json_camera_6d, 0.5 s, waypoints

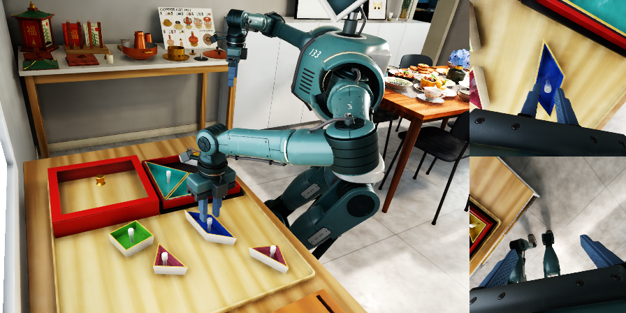R -8 -291 1304, -8 87 49, 11 -48 87, 110. L -63 144 872, -8 87 49, 79 -24 56, 27. Base. Camera 617, 8 -87 -49
{"right": {"position": [-0.008, -0.291, 1.304], "rotation": [-0.990, -0.125, 0.057, 0.110, -0.477, 0.872], "gripper": 0.110}, "left": {"position": [-0.063, 0.144, 0.872], "rotation": [-0.606, -0.430, 0.669, 0.792, -0.241, 0.561], "gripper": 0.027}, "base": [0.000, 0.000, 0.000]}

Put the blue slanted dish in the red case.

{"right": {"position": [-0.008, -0.291, 1.304], "rotation": [-0.990, -0.125, 0.057, 0.110, -0.477, 0.872], "gripper": 0.110}, "left": {"position": [-0.063, 0.157, 0.880], "rotation": [-0.606, -0.431, 0.669, 0.791, -0.241, 0.562], "gripper": 0.000}, "base": [0.000, 0.000, 0.000]}
